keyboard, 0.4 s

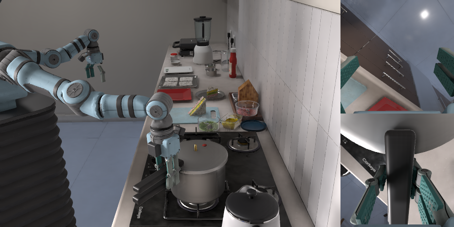R -33 555 863, 4 100 5, 74 0 -67, 33. L -409 502 1748, 0 100 0, -66 0 75, 120. Camera 702, -2 38 93, 100 4 0

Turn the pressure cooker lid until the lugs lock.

R> d6 f3 s2 k1 l1 z41
